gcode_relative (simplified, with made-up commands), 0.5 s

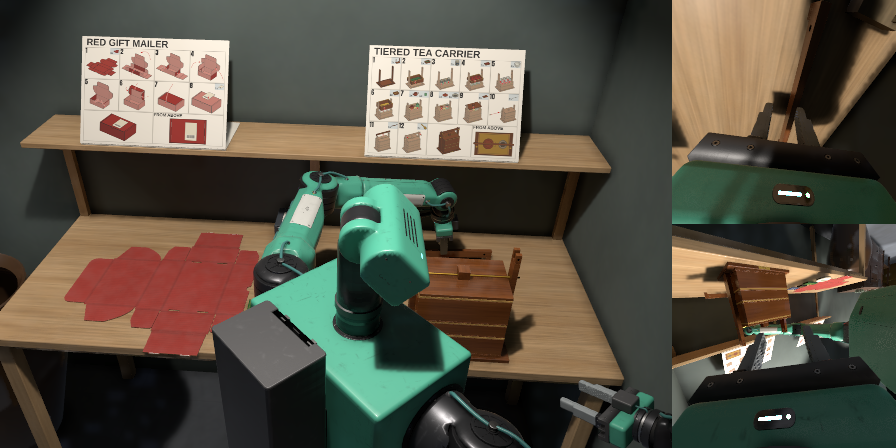R 425 -229 987, 0 96 -28, -100 -1 -2, 55. L 759 390 850, 23 4 -97, 63 76 18, 33. Base. Camera -415 -506 1868, 54 64 -55, 77 -63 1

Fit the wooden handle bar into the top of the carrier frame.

T1 G91 G1 X-0.4 Y-0.4 Z0.1
T2 G91 G1 X25.5 Y7.5 Z-1.8 A0.9 B-0.2 C0.0 S33.2
